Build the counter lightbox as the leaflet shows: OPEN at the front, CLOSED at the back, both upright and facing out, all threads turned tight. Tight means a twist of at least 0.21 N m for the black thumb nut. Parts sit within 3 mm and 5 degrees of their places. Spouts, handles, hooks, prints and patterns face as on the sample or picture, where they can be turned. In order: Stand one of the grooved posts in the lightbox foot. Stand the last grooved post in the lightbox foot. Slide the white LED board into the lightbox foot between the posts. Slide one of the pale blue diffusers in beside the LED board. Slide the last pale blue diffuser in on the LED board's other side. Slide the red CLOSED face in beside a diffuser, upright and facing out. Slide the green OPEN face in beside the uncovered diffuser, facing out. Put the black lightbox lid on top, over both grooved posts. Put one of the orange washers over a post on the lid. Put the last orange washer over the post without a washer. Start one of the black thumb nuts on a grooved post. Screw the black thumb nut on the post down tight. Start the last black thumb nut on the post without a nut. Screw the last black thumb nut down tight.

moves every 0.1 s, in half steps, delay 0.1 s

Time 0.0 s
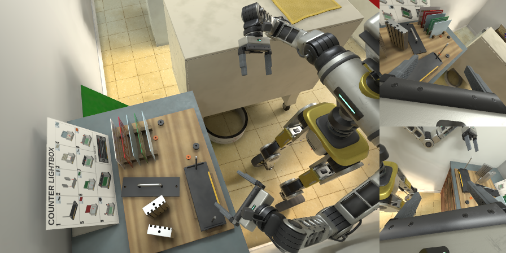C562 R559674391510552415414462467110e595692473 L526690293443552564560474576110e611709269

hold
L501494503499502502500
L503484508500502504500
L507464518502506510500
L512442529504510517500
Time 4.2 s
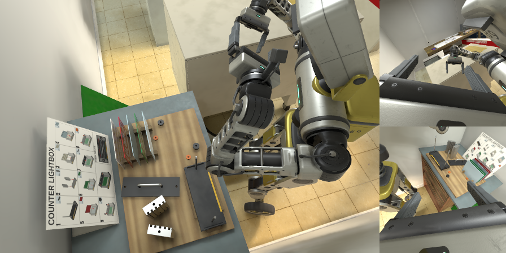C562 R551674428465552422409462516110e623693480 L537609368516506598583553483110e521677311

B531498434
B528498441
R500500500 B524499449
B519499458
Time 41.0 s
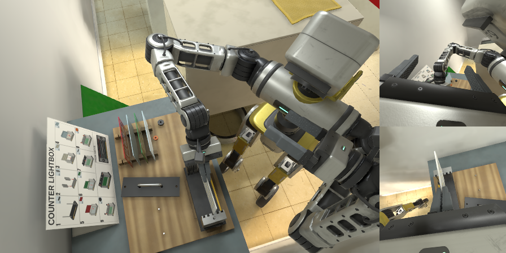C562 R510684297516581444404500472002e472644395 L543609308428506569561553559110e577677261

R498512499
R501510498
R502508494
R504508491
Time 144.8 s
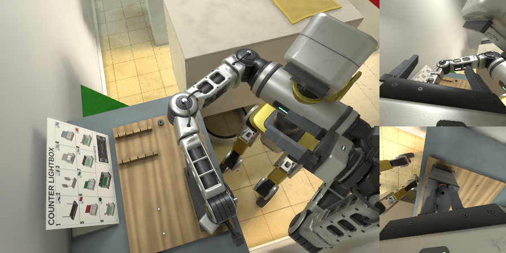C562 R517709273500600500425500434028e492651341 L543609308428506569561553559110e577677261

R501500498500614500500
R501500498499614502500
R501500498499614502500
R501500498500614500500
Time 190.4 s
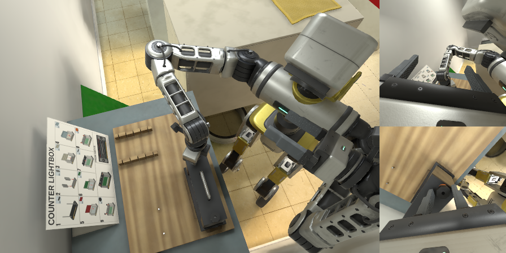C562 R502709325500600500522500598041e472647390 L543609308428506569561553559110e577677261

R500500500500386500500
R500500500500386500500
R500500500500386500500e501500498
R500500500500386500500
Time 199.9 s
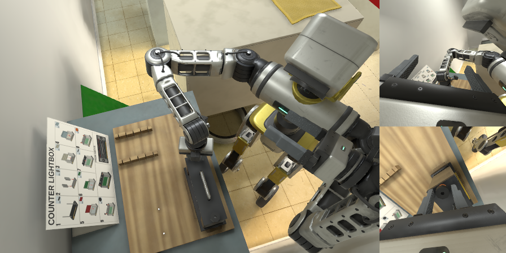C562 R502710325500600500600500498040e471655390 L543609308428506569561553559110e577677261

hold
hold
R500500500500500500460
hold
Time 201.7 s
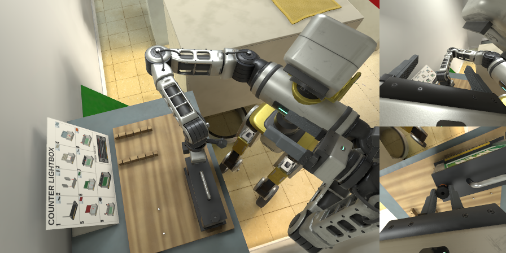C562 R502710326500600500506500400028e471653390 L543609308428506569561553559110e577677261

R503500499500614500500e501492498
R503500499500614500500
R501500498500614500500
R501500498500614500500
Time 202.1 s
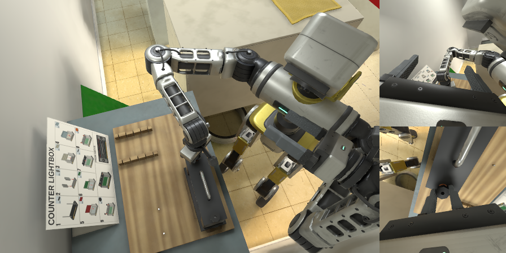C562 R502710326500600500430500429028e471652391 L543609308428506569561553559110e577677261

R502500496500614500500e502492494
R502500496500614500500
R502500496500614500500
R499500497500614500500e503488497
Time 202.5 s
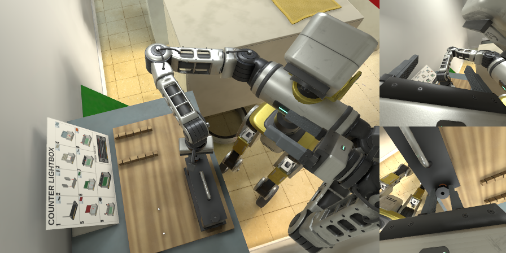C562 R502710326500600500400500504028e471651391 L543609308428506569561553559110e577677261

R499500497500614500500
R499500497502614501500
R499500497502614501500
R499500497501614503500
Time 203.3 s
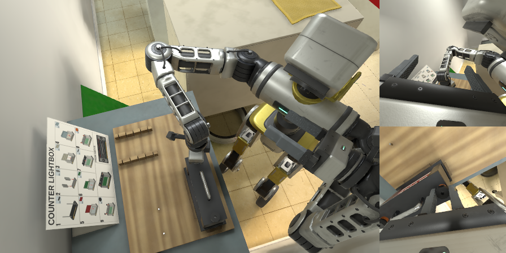C562 R502710325500600500513500599028e471649390 L543609308428506569561553559110e577677261

R498500499500582500500
R498500499500552500500
R498500499500528500500
hold
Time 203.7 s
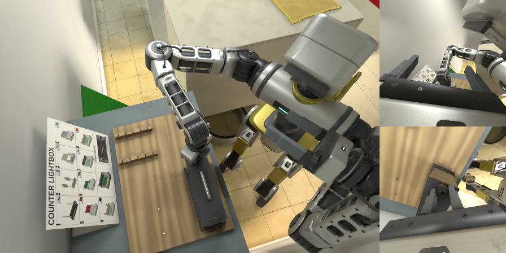C562 R502710325500600500564500577028e472648390 L543609308428506569561553559110e577677261

hold
R500500500500506500517
hold
hold
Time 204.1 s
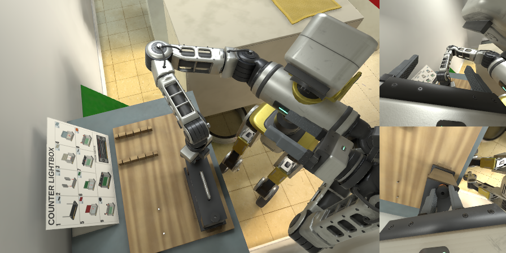C562 R502710325500600500567500574034e472648390 L543609308428506569561553559110e577677261

R500500500
hold
hold
R500488500
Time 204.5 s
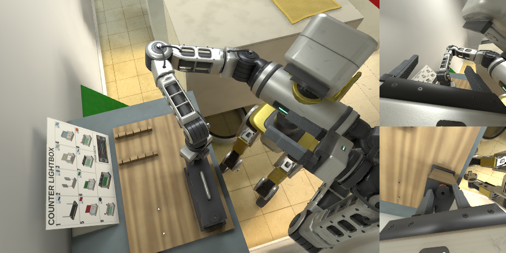C562 R502710325500600500569500573045e472648390 L543609308428506569561553559110e577677261

R500472500
R496446500498500504500
R486424503495500507535
R466414507489500515500e509464534
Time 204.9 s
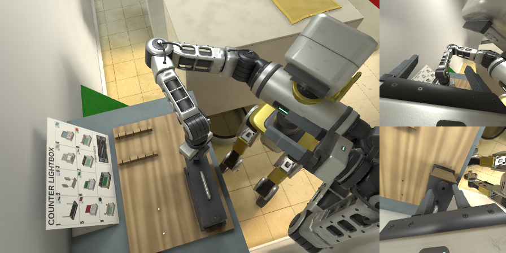C562 R502702325498600499569502573045e472645391 L543609308428506569561553559110e577677261

R444418513486500522500e509468550
R422438519482500527500e509486565
R407462524480500531500
R397486528480500533500
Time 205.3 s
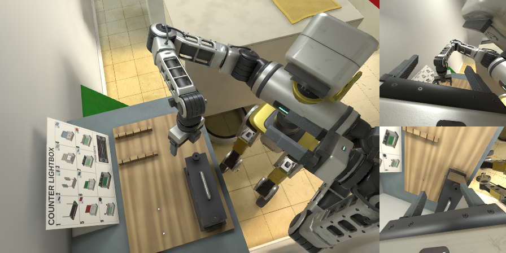C562 R488687328482598488567521571080e474640401 L543609308428506569561553559110e577677261

R397500528480500531500
R405512525481500529500
R417518521482500527500
R444520515487500521500
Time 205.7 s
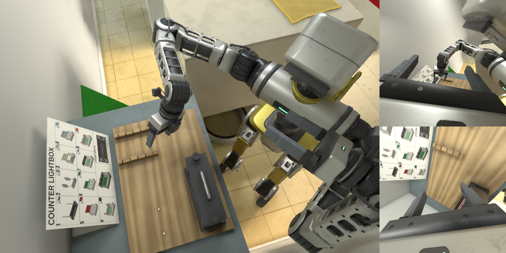C562 R467687334461588474559545567080e476647417 L543609308428506569561553559110e577677261

R468518508493500512500
R488510502
hold
R500500500
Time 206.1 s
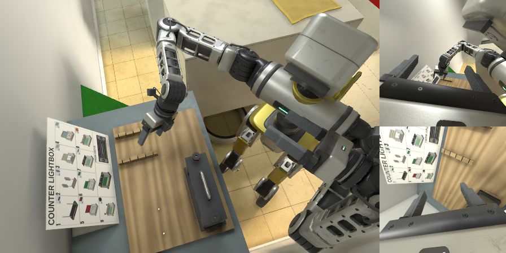C562 R461690336455584470555553564080e478652424 L543609308428506569561553559110e577677261

hold
hold
hold
hold
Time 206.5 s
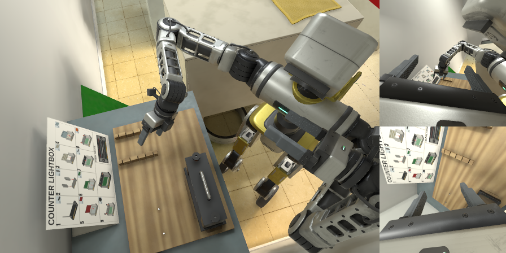C562 R461690336455584470555553564080e478652424 L543609308428506569561553559110e577677261

hold
hold
hold
hold
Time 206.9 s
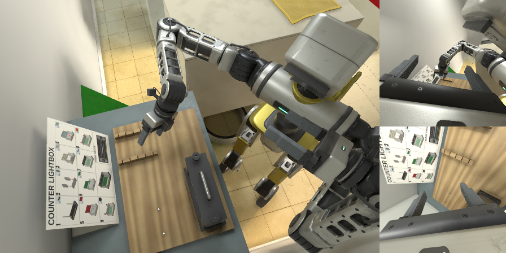C562 R461690336455584470555553564080e478652424 L543609308428506569561553559110e577677261

done
